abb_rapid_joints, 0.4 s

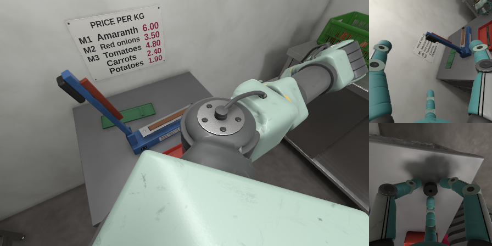R joints 88 130 -139 98 -109 46 25, -41 -622 18, 1 0 -100, -39 92 0, 40, tips 0 -28 147, 24 14 147, -24 14 147. L joints 90 52 -94 105 -16 48 142, 458 44 442, -9 -99 -7, -91 11 -41, 142, tips 0 82 147, 71 -41 147, -71 -41 147. Torso joints 480. Base. Head -73 51. Camera 46 -75 690, 19 -60 -77, -95 -30 0
T_ROB_R: MoveAbsJ [87.8,130.2,-138.9,97.7,-108.6,45.7,24.8], vmax, fine, tool0;
T_ROB_R: g_MoveTo 39.9;
T_ROB_R: Set_thumb [0.0,-28.2,147.1];
T_ROB_R: Set_index [24.2,14.1,146.6];
T_ROB_R: Set_middle [-23.9,13.9,146.9];
T_ROB_L: MoveAbsJ [89.5,51.9,-93.9,105.3,-15.7,48.5,141.5], vmax, fine, tool0;
T_ROB_L: g_MoveTo 142.1;
T_ROB_L: Set_thumb [0.0,82.0,146.6];
T_ROB_L: Set_index [71.1,-41.1,146.5];
T_ROB_L: Set_middle [-71.1,-41.0,146.5];
Set_torso [479.6];
Set_base [0.0,0.0,0.0];
Set_head [-72.6,50.7];

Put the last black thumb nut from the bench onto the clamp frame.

T_ROB_R: MoveAbsJ [87.9,130.3,-139.1,97.7,-108.8,45.6,25.0], vmax, fine, tool0;
T_ROB_R: g_MoveTo 35.7;
T_ROB_R: Set_thumb [0.0,-24.2,147.1];
T_ROB_R: Set_index [21.7,12.1,146.6];
T_ROB_R: Set_middle [-20.9,12.0,146.9];
T_ROB_L: MoveAbsJ [89.7,51.9,-93.9,105.4,-15.6,48.5,141.6], vmax, fine, tool0;
